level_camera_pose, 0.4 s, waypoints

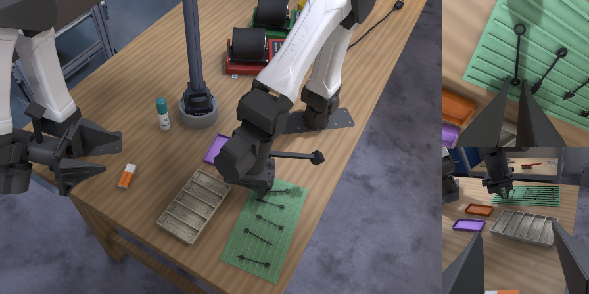R -212 548 407, 97 22 -13, -12 -7 -99, 75. L 100 690 409, -9 100 0, -9 -1 -100, 15. Camera 708, 1 79 61, 100 -1 0
R447637352597522487488493401075 L525672352491600500491499400015

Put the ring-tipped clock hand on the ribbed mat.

R449638350594530485490483402014 L527670353491600500492499400015
